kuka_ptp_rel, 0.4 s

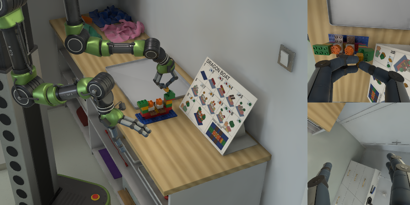R joints 6 -1 116 0 -106 -1, 560 -268 1074, 75 -7 -66, 66 -5 75, 126, tips 0 -75 146, 12 74 147, -12 74 147. L joints 13 -4 97 -22 -58 -145, 479 347 919, 1 0 -100, 74 67 0, 0, tips 0 9 129, 12 -8 131, -12 -8 131. Torso joints 797. Base. Camera 1057 -1452 2106, -28 78 -56, 94 33 0

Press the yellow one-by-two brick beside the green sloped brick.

L: PTP_REL {A1 0.01, A2 -0.59, A3 -1.63, A4 -1.63, A5 3.51, A6 1.69}
